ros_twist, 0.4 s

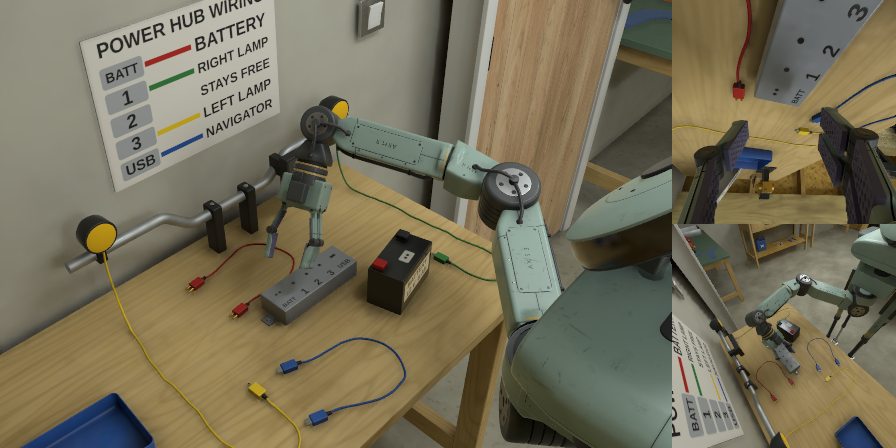R 756 -5 967, -21 58 -78, -94 -34 0, 66. Camera 19 647 1823, 54 -57 -62, -72 -69 0

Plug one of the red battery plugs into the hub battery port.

twist: {linear: {x: 0.115, y: 0.147, z: -0.065}, angular: {x: -0.01, y: 0.01, z: 0.09}}
gripper: {position: 0.037}
